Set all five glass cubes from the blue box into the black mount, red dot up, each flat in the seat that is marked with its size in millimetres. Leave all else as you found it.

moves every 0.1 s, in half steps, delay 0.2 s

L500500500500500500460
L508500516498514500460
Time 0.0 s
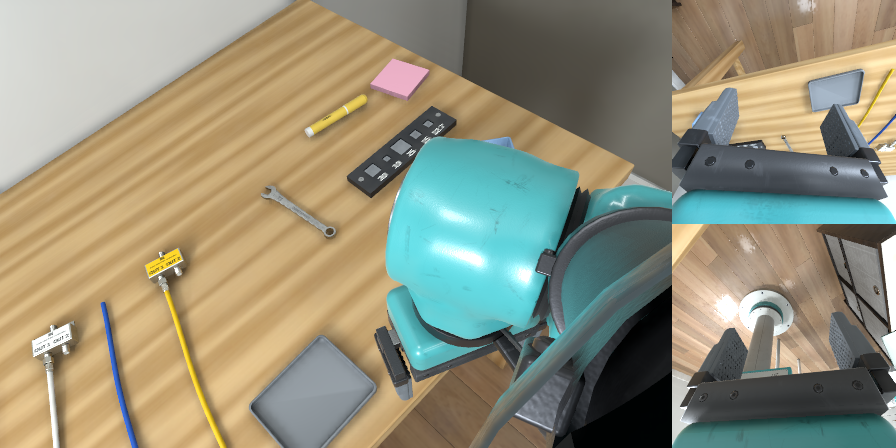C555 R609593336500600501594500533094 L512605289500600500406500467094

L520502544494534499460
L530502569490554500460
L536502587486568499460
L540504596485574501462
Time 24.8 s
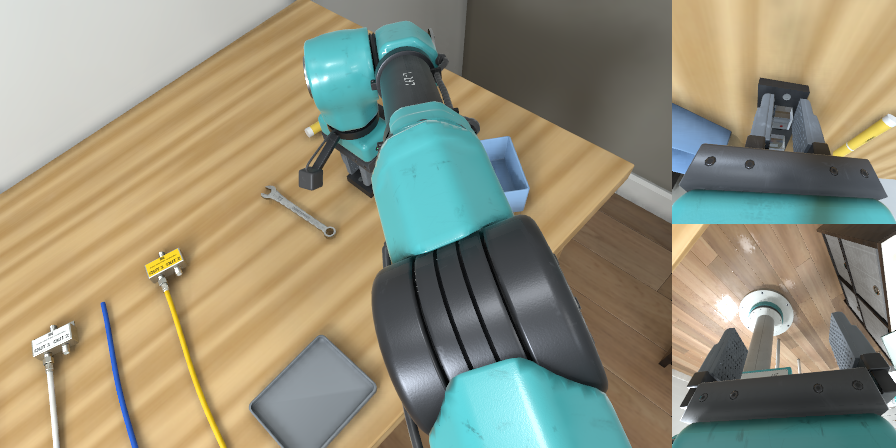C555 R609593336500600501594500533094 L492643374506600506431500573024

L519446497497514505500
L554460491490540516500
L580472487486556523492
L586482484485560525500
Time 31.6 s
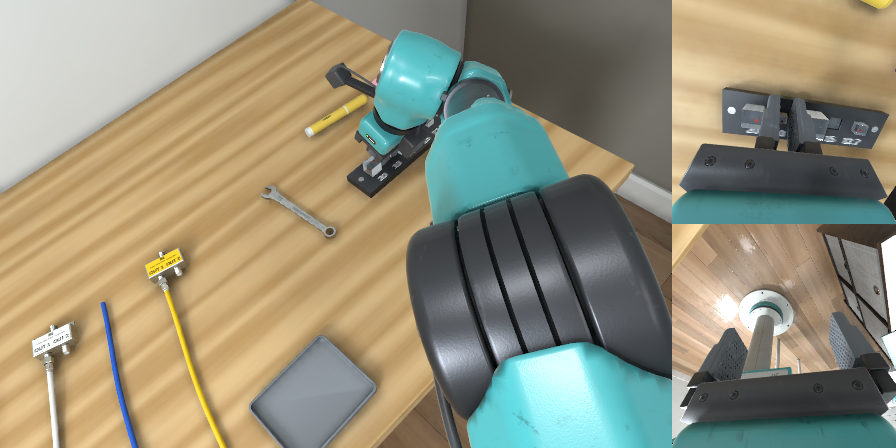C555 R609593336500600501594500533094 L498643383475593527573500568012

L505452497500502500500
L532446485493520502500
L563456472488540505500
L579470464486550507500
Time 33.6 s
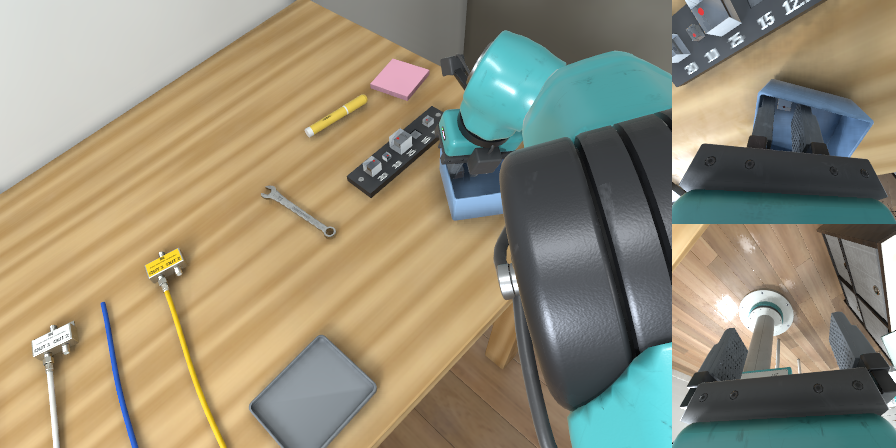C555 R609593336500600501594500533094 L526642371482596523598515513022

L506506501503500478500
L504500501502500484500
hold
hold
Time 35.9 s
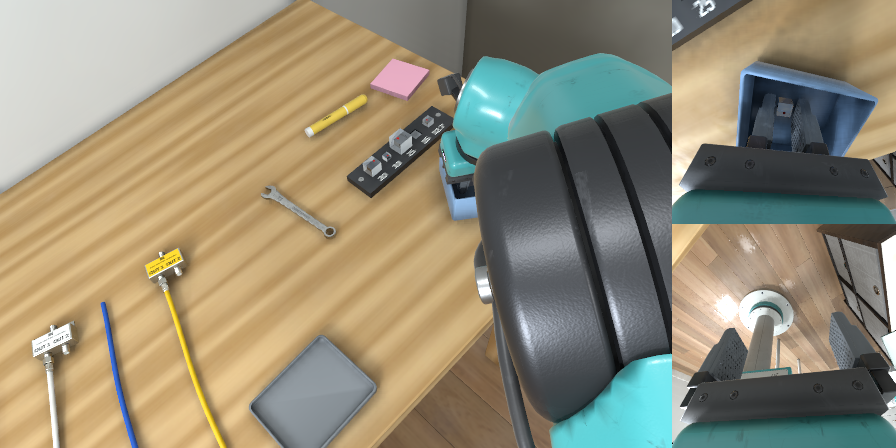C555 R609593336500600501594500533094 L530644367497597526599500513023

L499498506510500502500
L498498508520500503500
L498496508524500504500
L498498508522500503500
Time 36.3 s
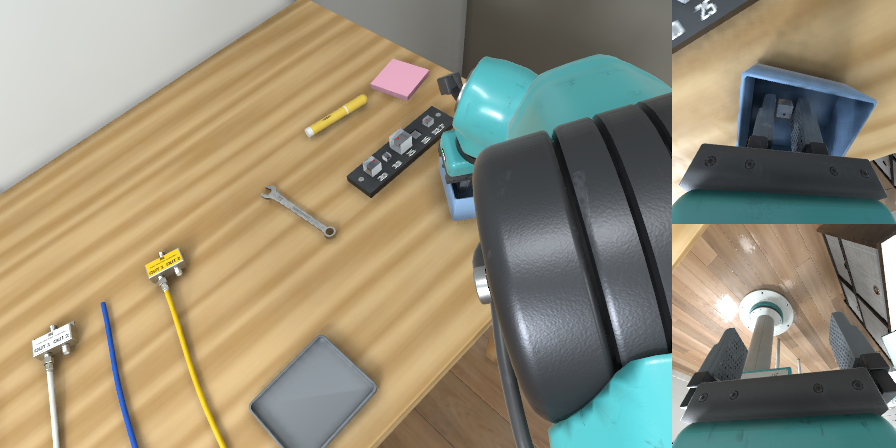C555 R609593336500600501594500533094 L529644368496596528599500513021

L499498506520500501500
L500498506520500501487
L501500502515502499500
hold
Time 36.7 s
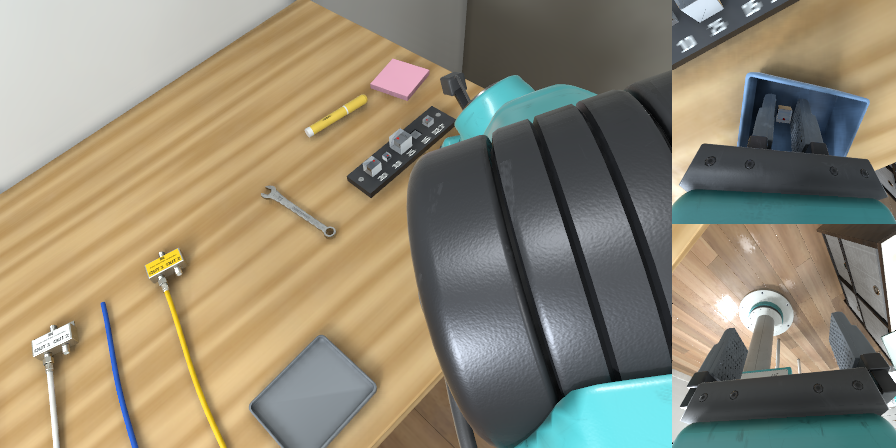C555 R609593336500600501594500533094 L529643369493590544599501514021

hold
L500500502
hold
hold
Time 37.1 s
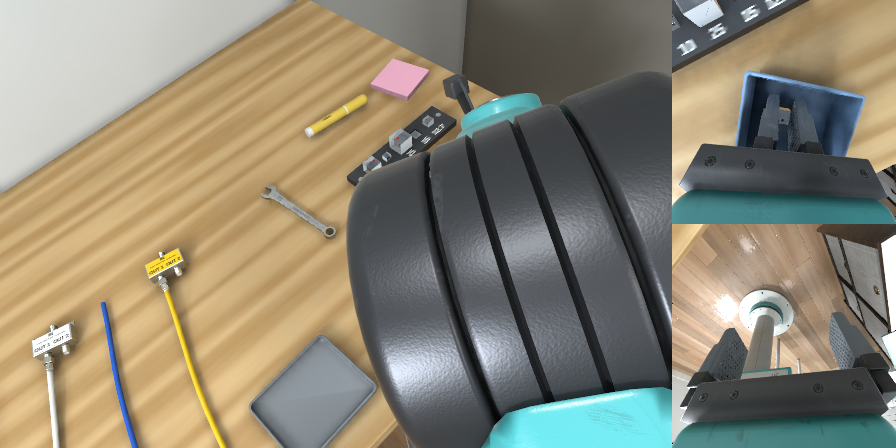C555 R609593336500600501594500533094 L529643369494587549599500513014

L500496500
L500476500
L498452501500498500500
L491432512502488500500
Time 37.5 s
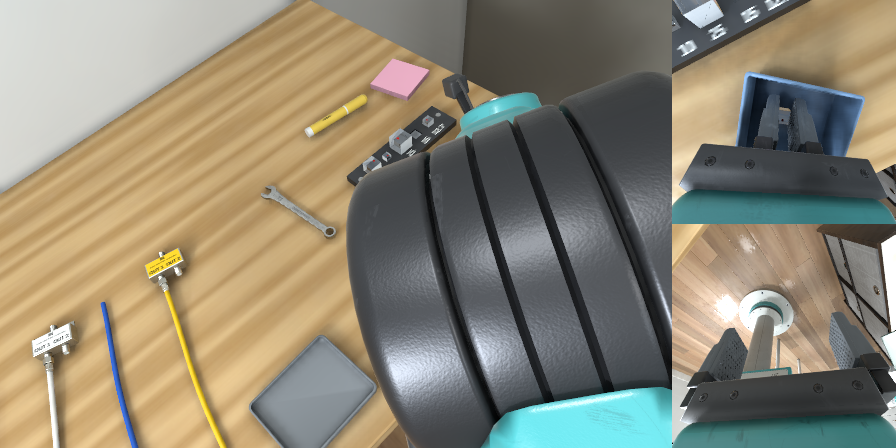C555 R609593336500600501594500533094 L529643370494587549599500513014

L481430526502476499500
L463454549505464497500
L450488568507454496500
L444514575509450496500
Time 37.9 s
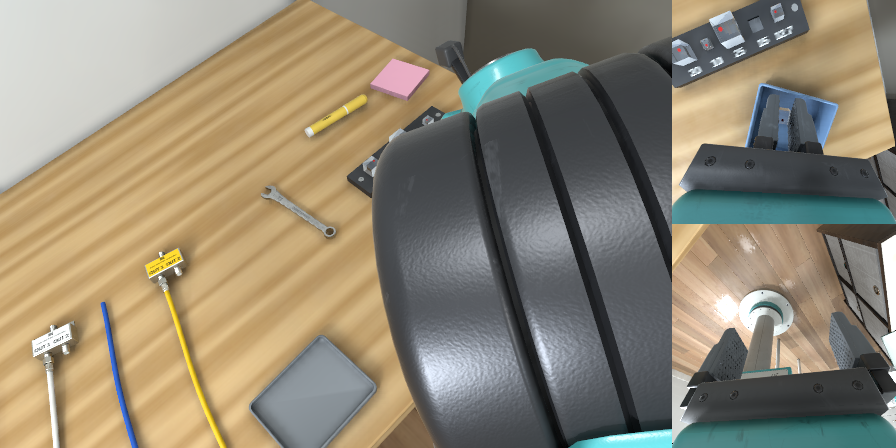C555 R609593336500600501594500533094 L527630373490586550598499522014

L447526571509450498500
L454536563508456500500
L463540549506464501500
L479538528504480501500
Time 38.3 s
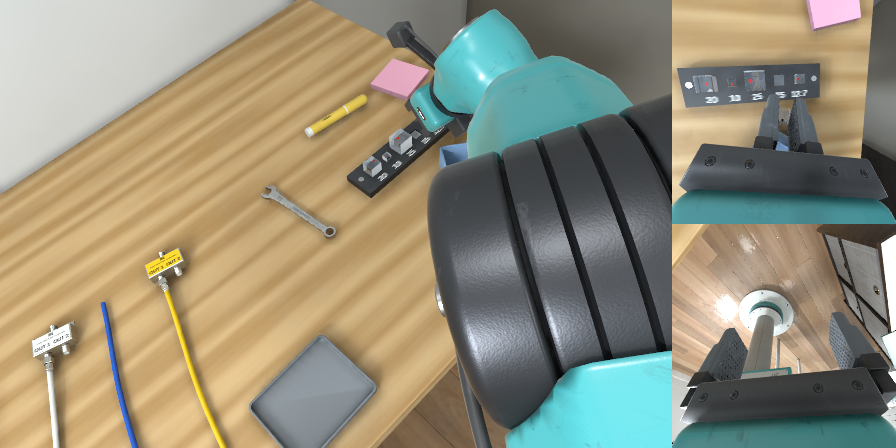C555 R609593336500600501594500533094 L515631388475584548583493555014

L491534510502492500500
L498518501
hold
L500500500
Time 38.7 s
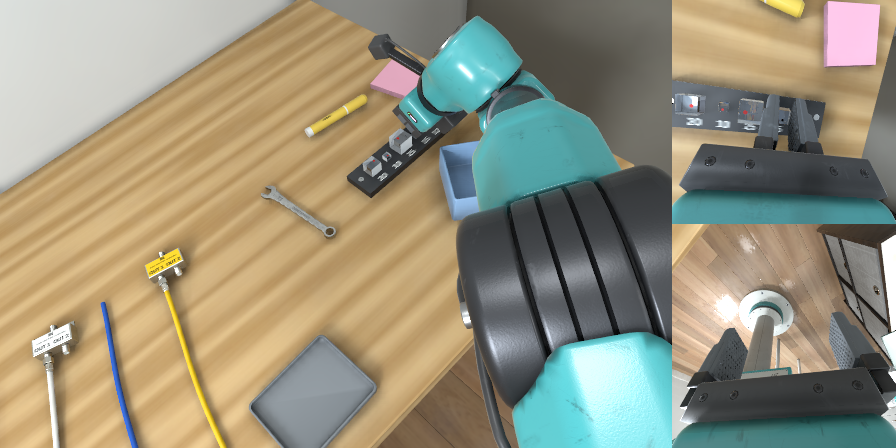C555 R609593336500600501594500533094 L510638394467583546573491568014

hold
L500502500
L500508500
L500514498502500500500
L500512498
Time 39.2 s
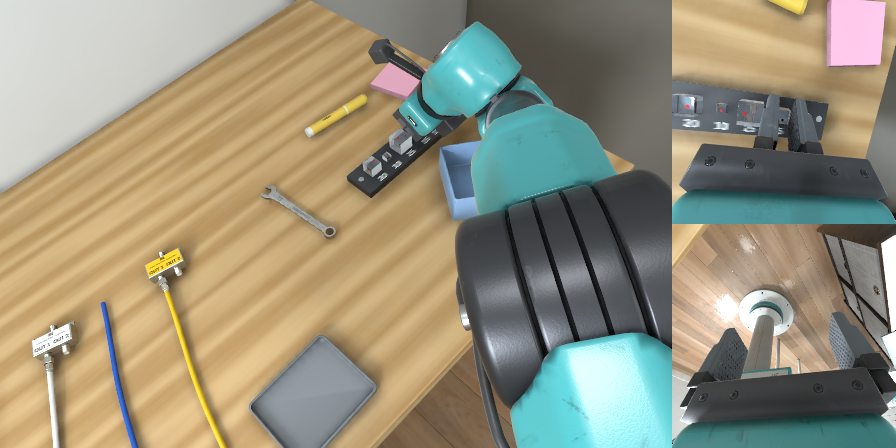C555 R609593336500600501594500533094 L510639394467583546573491568014

L500506498
L499504496
L500504494498500500500
L499506498487500501500
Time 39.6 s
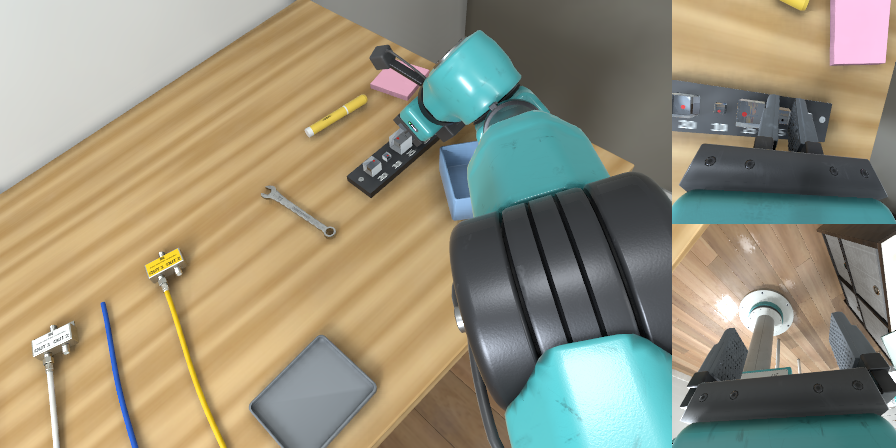C555 R609593336500600501594500533094 L510641394467582547573491568014

L498506501479500501500
L500506502484500500500
R500500500
L500504502498500501500
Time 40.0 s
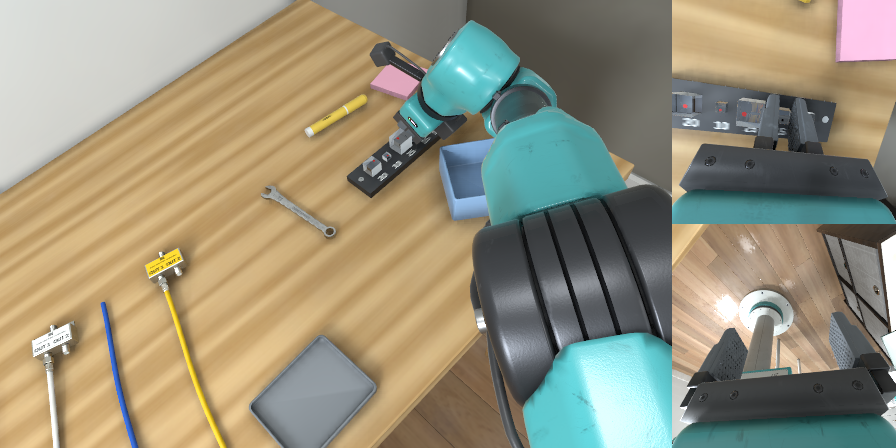C555 R609593336500600501594500533094 L510642394467586538573497568014

hold
R500500500 L498504500
hold
hold
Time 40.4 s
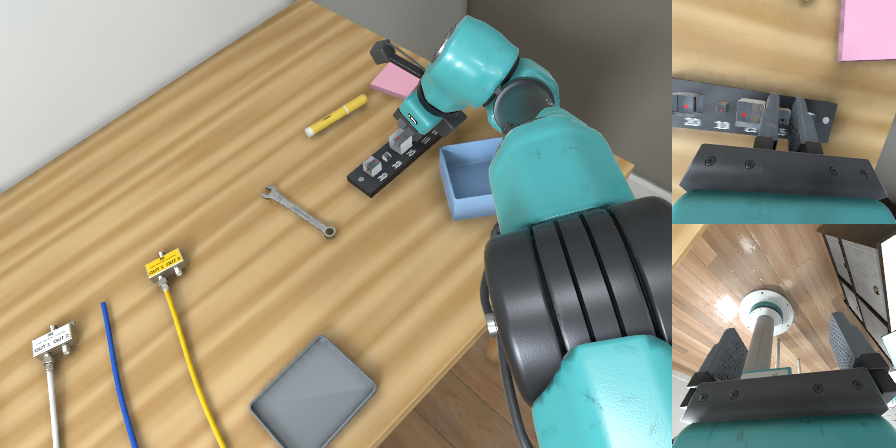C555 R609593336500600501594500533094 L510642394466587537573499569014

L500500500
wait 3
L500500500500500500510
L500500500500500500505
L500498500
L498482500
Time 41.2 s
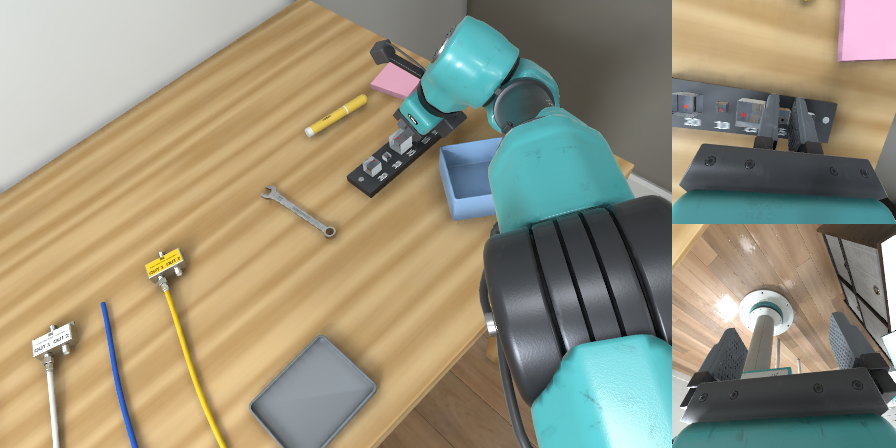C555 R609593336500600501594500533094 L510642394466587537573499569018

L500460500
L504438491
L508426475
L513424458
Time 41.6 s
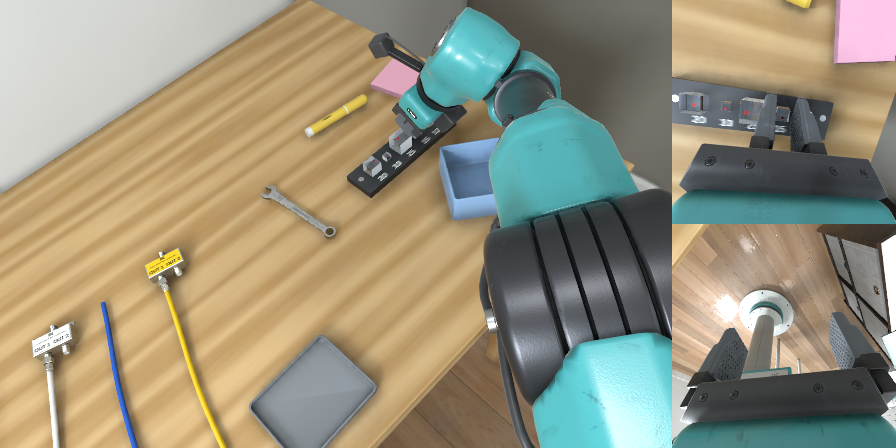C555 R609593336500600501594500533094 L510638394466587537573499569019

L516434442500500500540
L517446438500500500540
L518454443498500500540
L514466460498500500540
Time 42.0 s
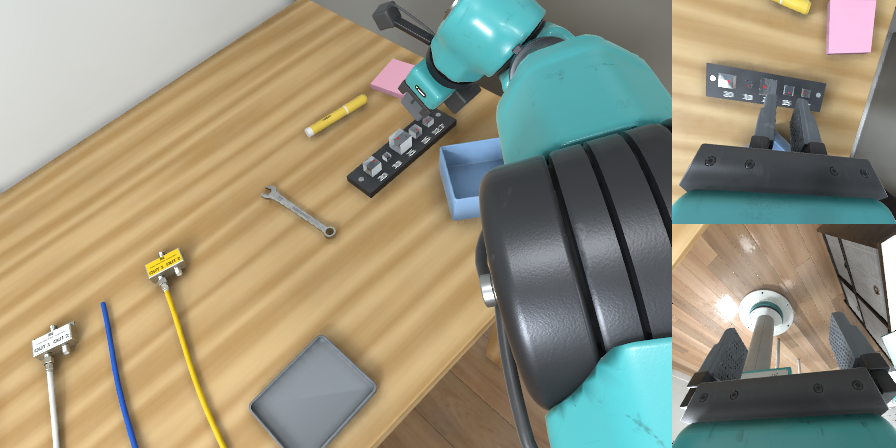C555 R609593336500600501594500533094 L513622385466586537573499568021

L506476475500500500540
L503490488498500500540
L501494496498498500537
hold
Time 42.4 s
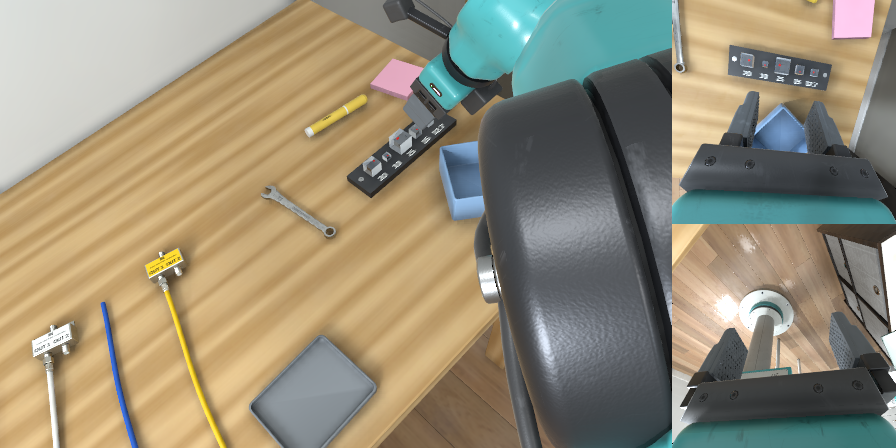C555 R609593336500600501594500533094 L516614376466586537573499568057

L500500500500500500500
hold
hold
hold
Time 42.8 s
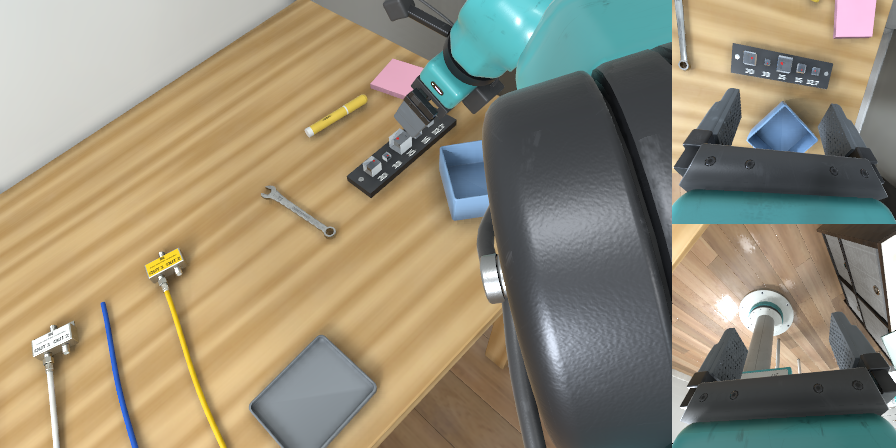C555 R609593336500600501594500533094 L516614375466587536573500569093

hold
hold
hold
hold
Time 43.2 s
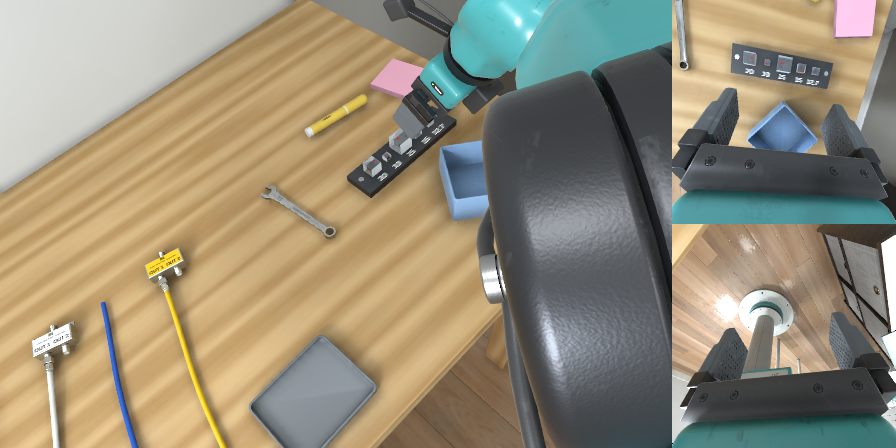C555 R609593336500600501594500533094 L516614375466587536573500569094

hold
hold
hold
hold
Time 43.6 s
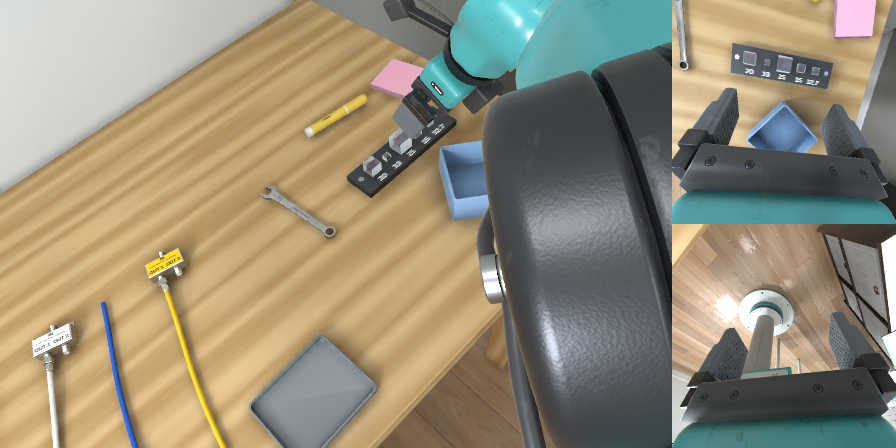C555 R609593336500600501594500533094 L516614375466587536573500569094

done
